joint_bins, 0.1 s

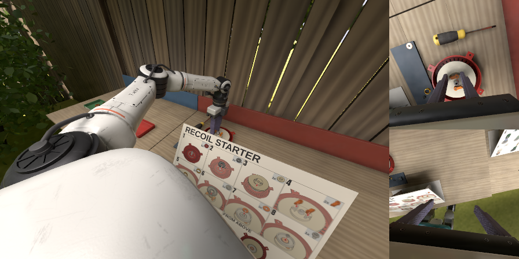R joints 138 29 -108 89 -50 98 -123, 418 -138 363, 0 0 -100, 0 -100 0, 128. L joints 96 52 -112 62 -79 78 110, 541 456 53, -2 1 -100, 98 21 -2, 39. Torso joints 379. Base. Head 54 39. Camera 120 69 519, 45 63 -63, 81 -59 0

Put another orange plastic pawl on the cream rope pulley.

128 128 128 128 128 128 128 255 128 128 128 128 128 128 128 88 128 128 128 128 128 128
